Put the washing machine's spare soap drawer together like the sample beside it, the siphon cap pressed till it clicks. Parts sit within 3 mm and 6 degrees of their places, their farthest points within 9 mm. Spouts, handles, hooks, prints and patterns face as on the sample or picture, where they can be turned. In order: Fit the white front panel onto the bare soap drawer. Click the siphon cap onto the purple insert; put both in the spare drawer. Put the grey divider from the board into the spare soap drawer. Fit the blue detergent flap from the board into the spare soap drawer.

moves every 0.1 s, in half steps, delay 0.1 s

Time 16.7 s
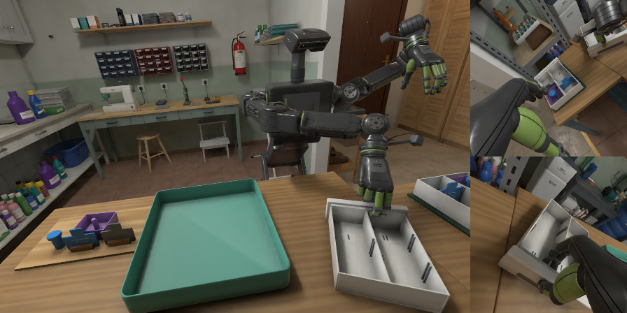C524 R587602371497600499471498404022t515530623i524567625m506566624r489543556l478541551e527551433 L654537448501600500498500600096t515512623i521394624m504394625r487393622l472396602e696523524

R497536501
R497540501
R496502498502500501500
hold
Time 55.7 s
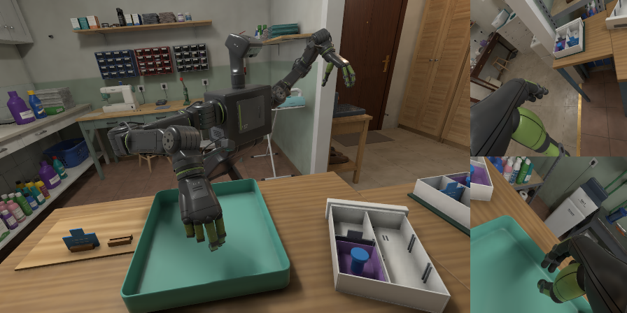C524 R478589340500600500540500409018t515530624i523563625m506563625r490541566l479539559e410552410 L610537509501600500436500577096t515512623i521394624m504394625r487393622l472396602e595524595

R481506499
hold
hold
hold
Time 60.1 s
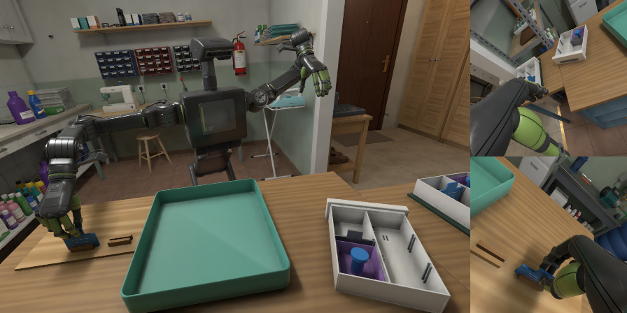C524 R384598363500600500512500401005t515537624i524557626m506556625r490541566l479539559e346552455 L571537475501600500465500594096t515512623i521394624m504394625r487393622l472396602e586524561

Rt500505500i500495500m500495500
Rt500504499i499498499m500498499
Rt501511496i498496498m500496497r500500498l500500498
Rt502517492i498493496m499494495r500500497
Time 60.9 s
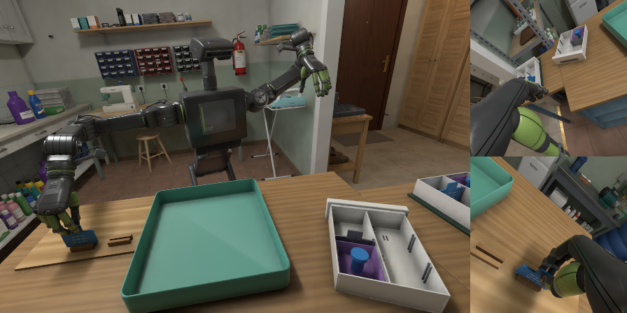C524 R384594363500600500511500401000t515540624i524554625m506554625r490541562l479539556e346552455 L571537475501600500465500594096t515512623i521394624m504394625r487393622l472396602e587524561

R535440469500526500500m500492496r500500497l500500498
R543456459500532500500l500500498
R547472454500534500500
R547480454500534500500r500501498l500501498
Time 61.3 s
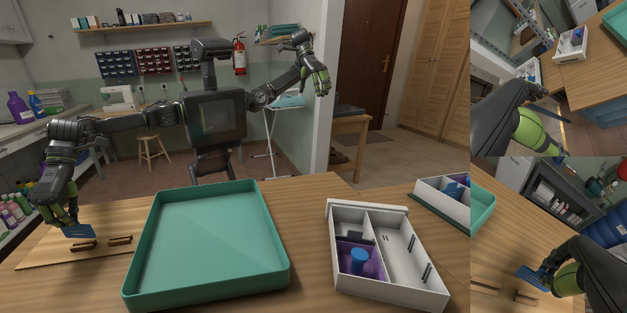C524 R391583355500600500491500400000t515539624i523553626m506553625r490540559l479540553e352551445 L571537475501600500465500594096t515512623i521394624m504394625r487393622l472396602e586524561

R549484455500534500500
R549488455499536502500
R546490456499536502500r500501499l500501499e566486441
R546492456500534500500e567484448
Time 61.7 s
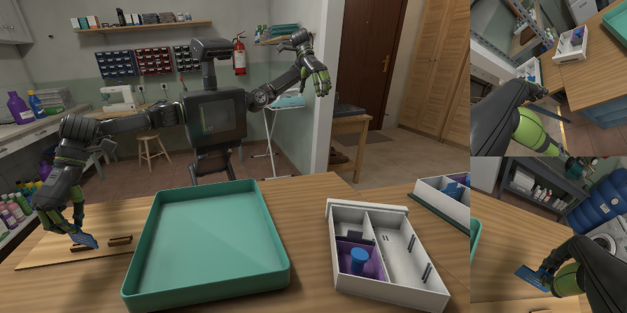C524 R402580345500600500465500406000t515539624i523553626m506553625r490541557l478541552e364550430 L571537475501600500465500594096t515512623i521394624m504394625r487393622l472396602e586524561

R546494456500534500500
R548498457500534500500r500501499
R545500458500534500500
R543502459499532502500
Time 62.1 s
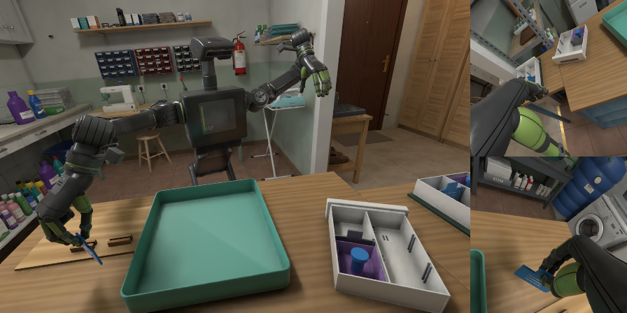C524 R412580335500600500441500419000t515539624i523553626m506553625r490542556l478541551e381547419 L571537474501600500465500594096t515512623i521394624m504394625r487393622l472396602e587524561

R538504466499528502500
R527506477498520499500
R514504488498512499500
R502500496
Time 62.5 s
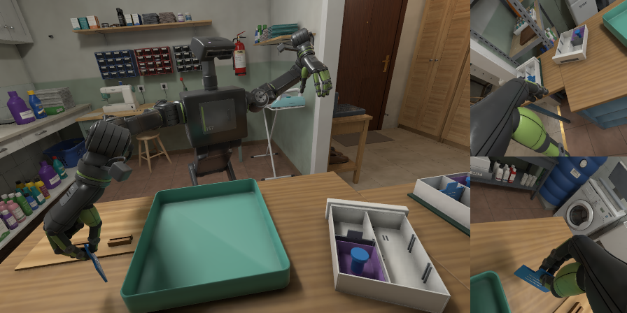C524 R420581328500600500427500431000t515539624i523553626m506553625r490543556l478541551e399546412 L572537474501600500465500594096t515512623i521394624m504394625r487393622l472396602e587524561

R498498499
R497498501
hold
B502503503
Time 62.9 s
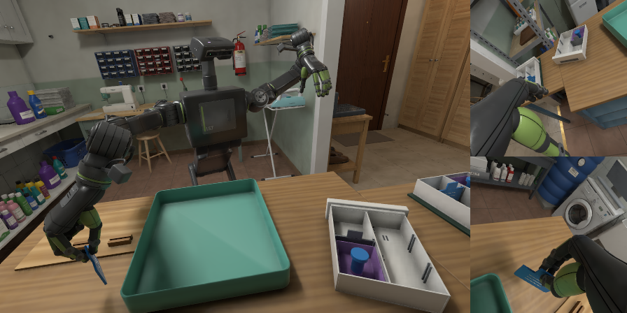C524 R420581328500600499427500432000t515539624i523553626m506553625r490543556l478541551e401546412 L571537474501600500465500594096t515512623i521394624m504394625r487393622l472396602e587524561

B507510514
B513520529
B519531543
B525540553
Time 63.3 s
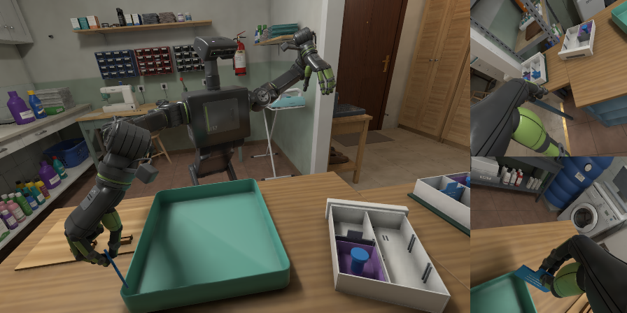C524 R437581324501600499431500428000t515539624i523553626m506553625r490543556l478541551e410546408 L579536480501600500460500591096t515512623i521394624m504394625r487393622l472396602e590524565

B529546562
B531550568
B531552571
B530551569
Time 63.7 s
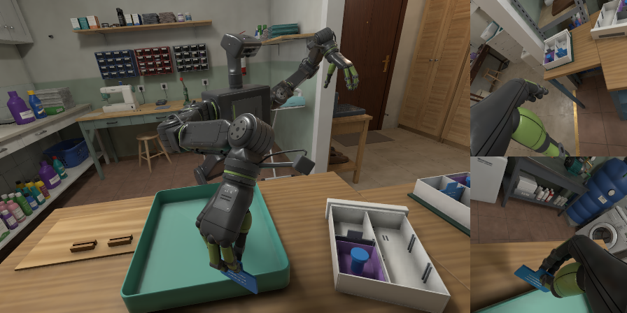C524 R501582317500600500447500415000t515539624i523553626m506553625r490543556l478541551e455546395 L611537498500600500442500582096t515512623i521394624m504394625r487393622l472396602e602524583

B528547564
B525541557
B521534547
B515525534
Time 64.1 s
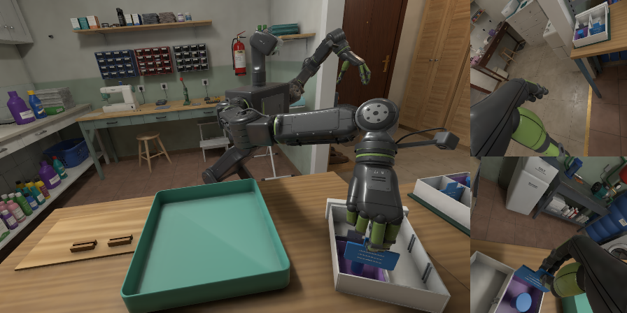C524 R562581325500600499464499407000t515539624i523553626m506553625r490543556l478541551e503546391 L635537523500600500428500569096t515512623i521394624m504394625r487393622l472396602e610524605

B509514519
hold
hold
hold
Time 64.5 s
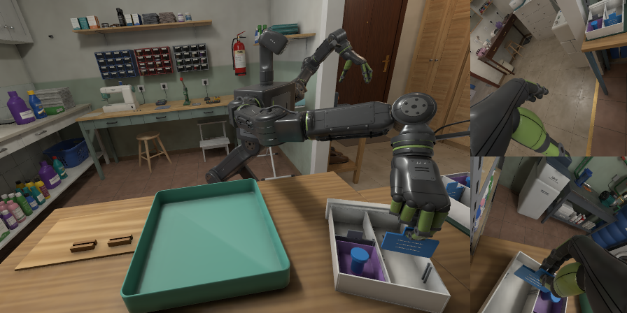C524 R577581328500600499468499405000t515539624i523553626m506553625r490543556l478541551e520546393 L640537530500600500425500566096t515512623i521394624m504394625r487393622l472396602e611523613

hold
hold
Rt501516494
hold
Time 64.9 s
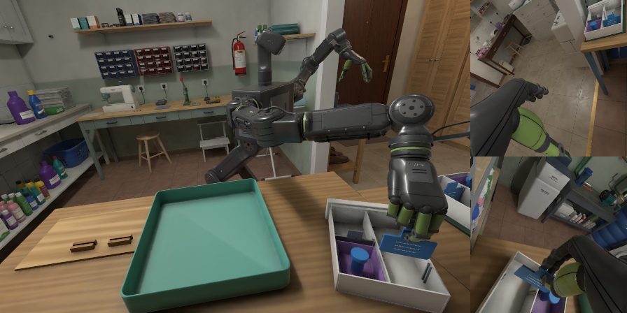C524 R577581328500600499468500405000t515539624i523553626m506553625r490543556l478541551e520546393 L640537529500600500425500566096t515512623i521394624m504394625r487393622l472396602e612524613

hold
hold
hold
R499500502
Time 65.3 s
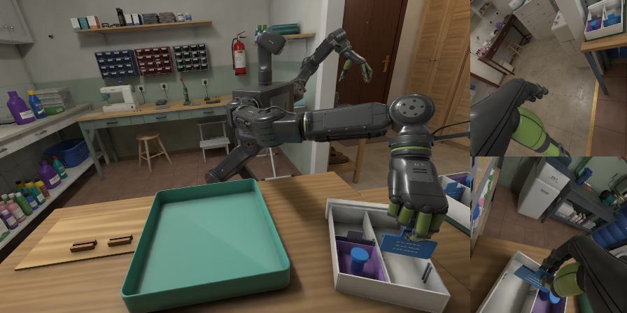C524 R577581328500600499468500405000t515539624i523553626m506553625r490543556l478541551e520546393 L640537529500600500425500566096t515512623i521394624m504394625r487393622l472396602e612524613

R503502503498500499500
R505504504496498500500
R505504504494498500500
R504504506
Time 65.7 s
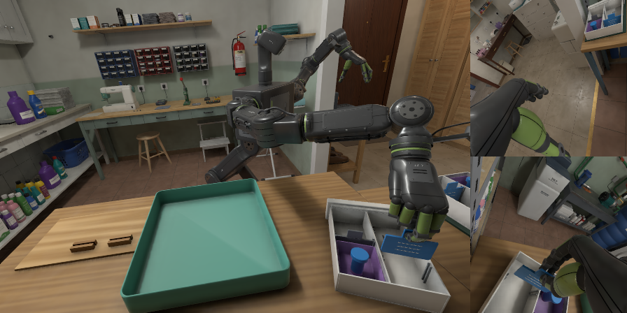C524 R578582328500600497469497405000t515539624i523553626m506553625r490543556l478541551e520546393 L640537529500600500425500566096t515512623i521394624m504394625r487393622l472396602e612524613

R502506505496500500500
R503506503496498500500
R505504504496498500500
R505504504496500500500
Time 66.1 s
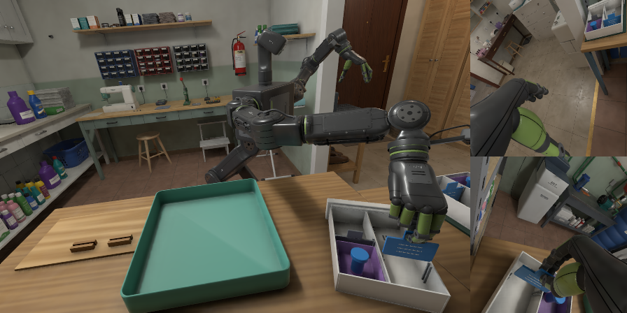C524 R579584329500600494470494405000t515539624i523553626m506553625r490543556l478541551e519547392 L640537529500600500425500566096t515512623i521394624m504394625r487393622l472396602e612524613

R501504503
R497504501
R497504501
R497506501
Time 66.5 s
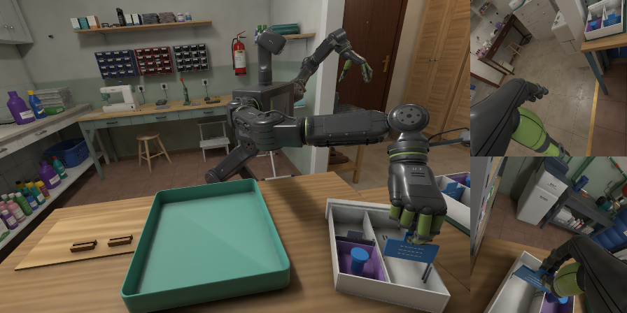C524 R579585329500600492469493405000t515539624i523553626m506553625r490543556l478541551e519548392 L640537529500600500425500566096t515512623i521394624m504394625r487393622l472396602e612524613

R497508501
R498508499
R500508500
R499508502
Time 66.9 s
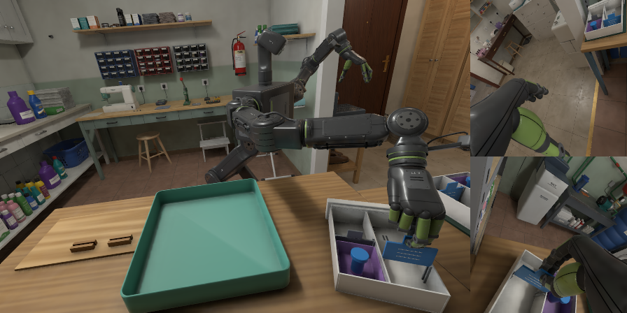C524 R579587329500600492469493405000t515539624i523553626m506553625r490543556l478541551e518549392 L640537529500600500425500566096t515512623i521394624m504394625r487393622l472396602e612524613

R497512501
R497514501
R498514499
R498514499
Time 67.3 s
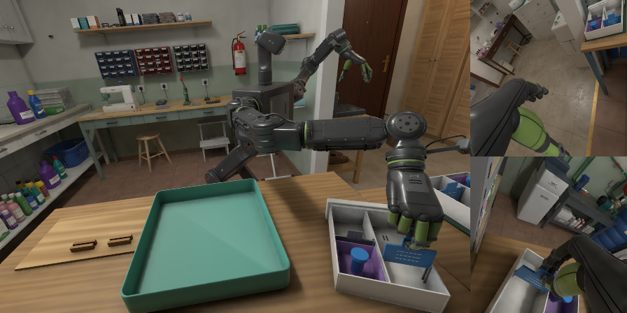C524 R580589330500600492470493405000t515539624i523553626m506553625r490543556l478541551e518550392 L640537530500600500425500566096t515512623i521394624m504394625r487393622l472396602e612524613

R498514499
R497514501
R497514501
R498514499
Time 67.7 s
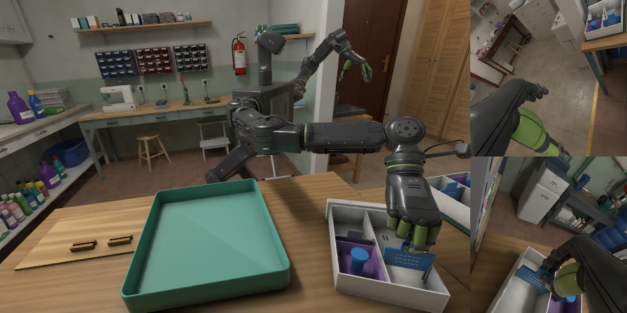C524 R580592330500600492470493405000t515539624i523553626m506553625r490543556l478541551e518551392 L640537530500600500425500566096t515512623i521394624m504394625r487393622l472396602e612524613

R498514499
R497514501
R497514501
R498514499
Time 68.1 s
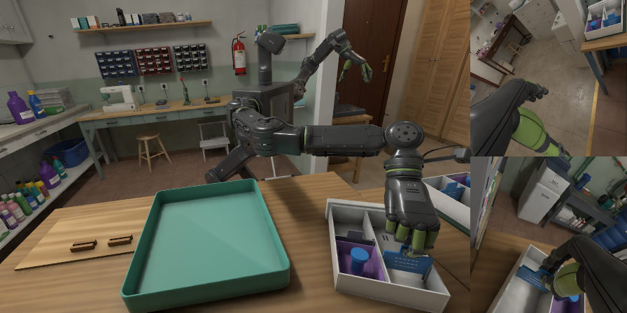C524 R580594330500600492470493405000t515539624i523553626m506553625r490543556l478541551e518552392 L640537530500600500425500566096t515512623i521394624m504394625r487393622l472396602e612524613

R498514499
R498514499
R498514499
R498514499
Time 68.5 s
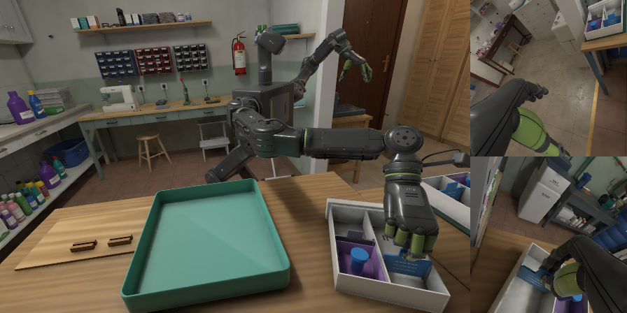C524 R580597330500600492470493405000t515539624i523553626m506553625r490543556l478541551e518553392 L640537530500600500425500566096t515512623i521394624m504394625r487393622l472396602e612524613

R498514499
R498514499
R498514499
R498512499
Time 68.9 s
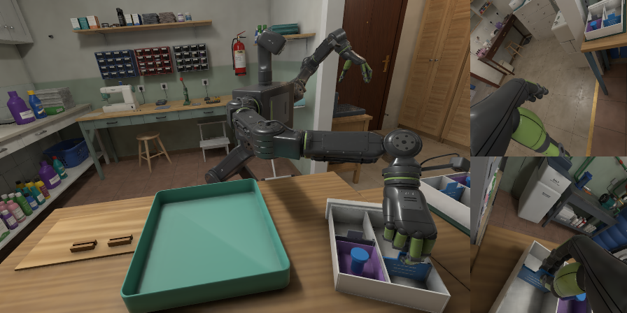C524 R580599330500600492470493405000t515539624i523553626m506553625r490543556l478541551e518554392 L640537530500600500425500566096t515512623i521394624m504394625r487393622l472396602e612524613

R498510499
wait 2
R498506499t501509497i499495498m500496498
R498504499t500502500i500499500m500499500
R498502499t500498500i500502500m500502500
R498496499t500497500i500504500m500504500
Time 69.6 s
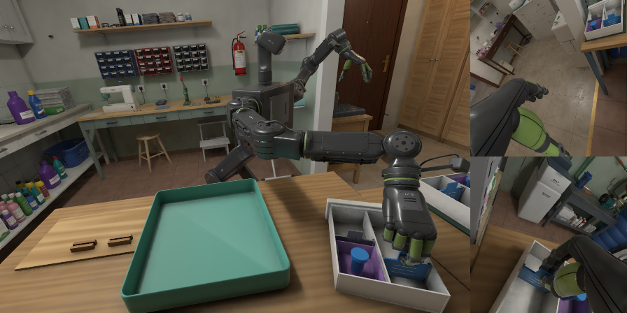C524 R580599330500600492470492405001t514538624i524554626m506554625r490543556l478541551e518555392 L640537530500600500425500566096t515512623i521394624m504394625r487393622l472396602e612524613

R497478501t500493500i500509500m500509500r500499501l500499501
R497456503t500479500i499517500m500518500r500497503
R488434514t501483500i500515500m500516500r500498506l501498505
R477422529t501490500i500511500r500499504l501499504
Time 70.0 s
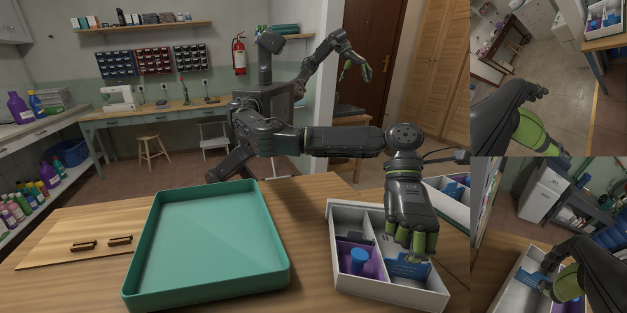C524 R579593330500600492470493405028t514524625i523567626m506567625r490541558l478540552e518552392 L640537529500600500425500566096t515512623i521394624m504394625r487393622l472396602e612524613

R461426547504500500500m500504500r500500503
R451440562506500500500r500500502l500501503
R446454568506500500500r500500502l500500503
R442464573506500500500r500500502l500500502
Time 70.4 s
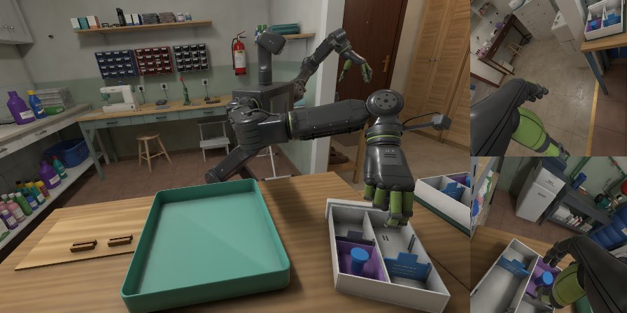C524 R571578341500600495470495405040t515519625i523574626m506574625r490540563l478540557e507546390 L640537529500600500425500566096t515512623i521394624m504394625r487393622l472396602e612524613

R441468575506500500500r500500502l500500502
R444474572506500500500r500500502l500500501e440478503
R457482558506500500500r500500502e452468506
R468488541l501499501e467476506
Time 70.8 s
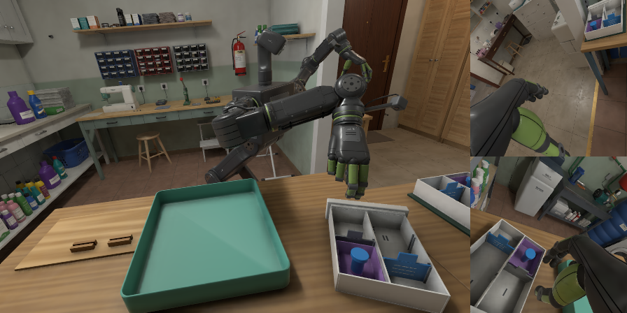C524 R559572357500600498470498405040t515519625i523574626m506574625r490540565l478540559e493544390 L640537529500600500425500566096t515512623i521394624m504394625r487393622l472396602e612524613

R483494521504500502500e483488504
R495500507
hold
hold
